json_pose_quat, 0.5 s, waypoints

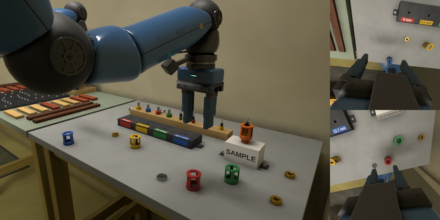R 585 -231 1017, 0 0 -100, 0 -100 0, 46. L 578 270 1057, 0 0 -100, 0 -100 0, 94. Base. Camera 147 -514 1203, 72 63 -30, 66 -75 0
{"right": {"position": [0.585, -0.231, 1.017], "rotation": [0.001, 1.000, 0.000, 0.000], "gripper": 0.046}, "left": {"position": [0.578, 0.270, 1.057], "rotation": [0.000, -1.000, 0.000, 0.000], "gripper": 0.094}, "base": [0.000, 0.000, 0.000]}

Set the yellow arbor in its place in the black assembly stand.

{"right": {"position": [0.585, -0.231, 1.016], "rotation": [0.000, 1.000, 0.000, 0.000]}, "left": {"position": [0.578, 0.271, 1.056]}, "base": [0.072, 0.001, 0.016]}
